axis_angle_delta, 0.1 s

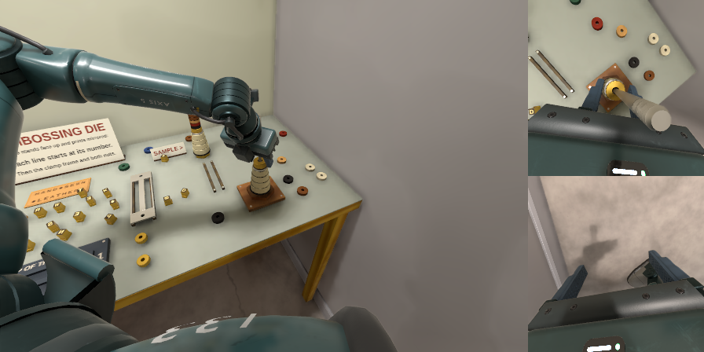R -32 -373 320, -19 -5 -98, -81 58 13, 110. L 501 195 947, 47 -4 -88, -8 -100 0, 42. Base. Head 21 42. Camera 107 31 1275, 69 27 -67, 36 -93 0

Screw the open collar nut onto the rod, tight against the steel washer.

right position: 0.0 0.0 0.0
left position: 0.0 0.1 0.0; rotation: 0.00 0.01 1.00 25.3
base: 0.0 0.0 0.0
head: 0.0 -0.1
